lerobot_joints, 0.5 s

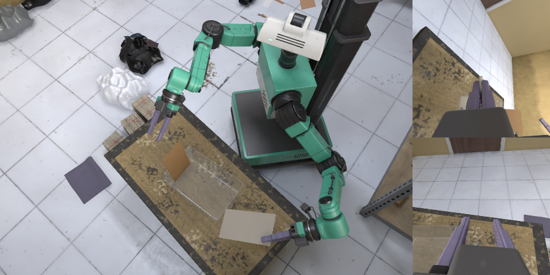R joints 102 6 -87 79 75 -49 43, 584 193 596, 51 61 -60, 68 -72 -14, 40. L joints -47 36 99 106 105 -81 40, 243 612 530, 90 1 -44, 43 -21 88, 2. Torso joints 194. Camera 420 751 1618, -2 -45 -89, -99 12 -4
{"right_j1.pos": 102.4, "right_j2.pos": 5.8, "right_j3.pos": -86.6, "right_j4.pos": 79.4, "right_j5.pos": 75.4, "right_j6.pos": -49.4, "right_j7.pos": 43.3, "right_grip.pos": 50, "left_j1.pos": -47.2, "left_j2.pos": 36.3, "left_j3.pos": 98.7, "left_j4.pos": 105.7, "left_j5.pos": 104.7, "left_j6.pos": -81.2, "left_j7.pos": 39.8, "left_grip.pos": 2, "t1.pos": 193.6}

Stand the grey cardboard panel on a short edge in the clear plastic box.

{"right_j1.pos": 102.4, "right_j2.pos": 5.8, "right_j3.pos": -86.5, "right_j4.pos": 79.4, "right_j5.pos": 75.5, "right_j6.pos": -49.4, "right_j7.pos": 43.2, "right_grip.pos": 50, "left_j1.pos": -47.0, "left_j2.pos": 50.3, "left_j3.pos": 100.3, "left_j4.pos": 117.6, "left_j5.pos": 99.5, "left_j6.pos": -95.1, "left_j7.pos": 51.7, "left_grip.pos": 0, "t1.pos": 193.0}
